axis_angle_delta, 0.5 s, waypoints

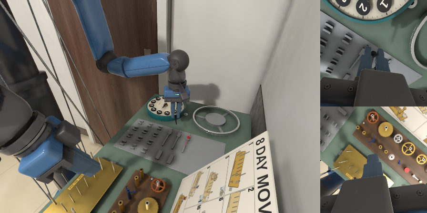R 345 -219 189, 34 31 -89, 67 -74 0, 0. L 444 160 76, 0 -1 -100, 96 29 0, 11. Base. Camera 544 -371 477, -25 79 -56, 96 29 -2

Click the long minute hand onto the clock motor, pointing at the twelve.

right position: 0.0 0.0 0.0
left position: -5.6 9.3 0.0; rotation: 0.01 0.00 1.00 45.5; gripper: 0.0
base: 0.0 0.0 0.0
